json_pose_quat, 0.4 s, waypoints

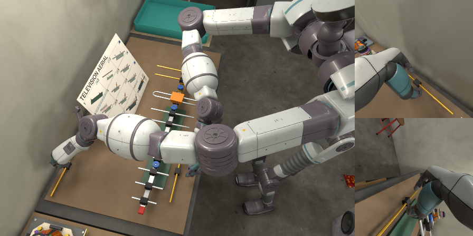R 578 163 68, 60 10 -79, -15 99 1, 38, tips 22 18 153, 22 99 154, 9 54 92. L 1052 89 88, 20 -27 -94, -77 -63 2, 38, tips 21 -17 153, 21 -98 155, 9 -54 92. Base. Camera 730 688 1119, -11 -59 -80, -99 13 5
{"right": {"position": [0.578, 0.163, 0.068], "rotation": [0.321, -0.068, 0.944, 0.028], "gripper": 0.038, "thumb": [0.022, 0.018, 0.153], "index": [0.022, 0.099, 0.154], "middle": [0.009, 0.054, 0.092]}, "left": {"position": [1.052, 0.089, 0.088], "rotation": [0.081, 0.891, -0.421, 0.153], "gripper": 0.038, "thumb": [0.021, -0.017, 0.153], "index": [0.021, -0.098, 0.155], "middle": [0.009, -0.054, 0.092]}, "base": [0.000, 0.000, 0.000]}

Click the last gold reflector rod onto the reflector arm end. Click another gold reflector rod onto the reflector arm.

{"right": {"position": [0.584, 0.163, 0.060], "rotation": [0.327, -0.068, 0.942, 0.025], "thumb": [0.022, 0.017, 0.153]}, "left": {"position": [1.064, 0.094, 0.061], "rotation": [0.076, 0.893, -0.414, 0.158], "thumb": [0.021, -0.018, 0.153]}}
